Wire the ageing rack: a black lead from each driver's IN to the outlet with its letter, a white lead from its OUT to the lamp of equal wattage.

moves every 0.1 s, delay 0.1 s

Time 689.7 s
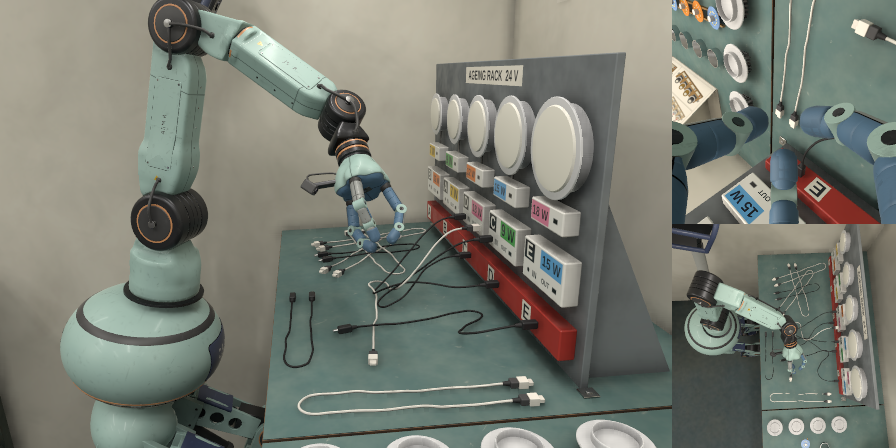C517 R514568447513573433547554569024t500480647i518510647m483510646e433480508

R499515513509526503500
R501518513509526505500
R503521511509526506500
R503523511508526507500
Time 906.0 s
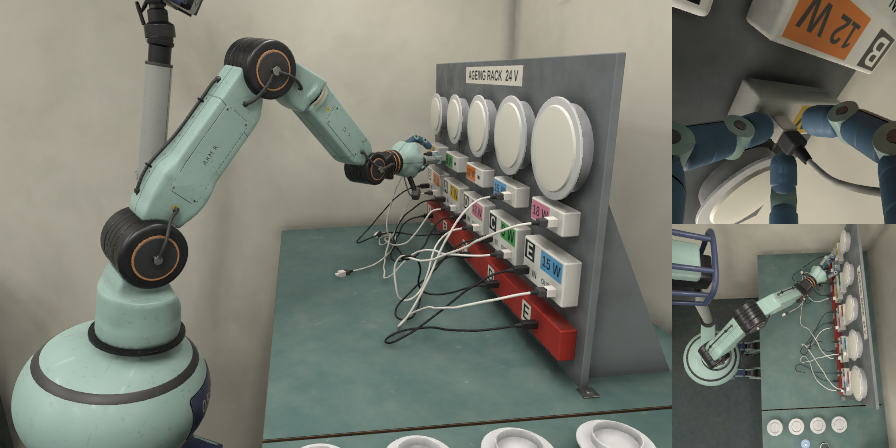C517 R559557581570503571429495570025t500484643i519511646m480511646e466499490

Rt500487504
R502500499t500487504
Rt500486504
Rt500486504
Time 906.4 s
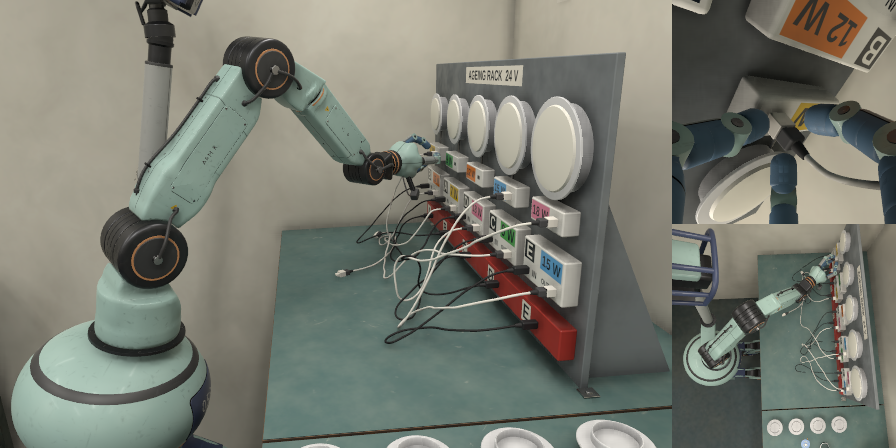C517 R558557580570502571429495570028t500481645i520512647m480512646e466499490

R503499499t500493503i498499500m502499500
R501493497501500501500t500499501i495497498m505498498
R498484493t500506498i488493495m511494495
R494477487501500503500t500512495i483490491m517490491
R489471480501499507500t500511496i484491492m512493494
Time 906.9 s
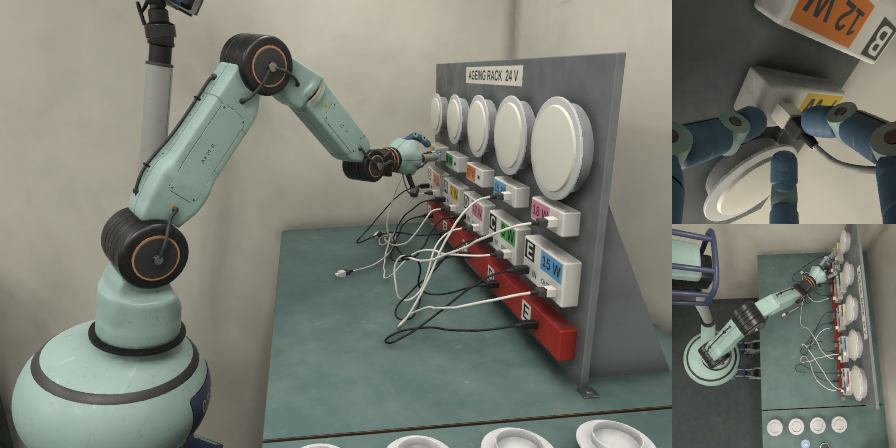C517 R558554579570503571429494570024t500480646i519511646m484509645e464497488

R486468468499501513500t500494503i496500499m493504504
R483477459497503519500
R482486455495506522500
R482495454494510522500i505503502
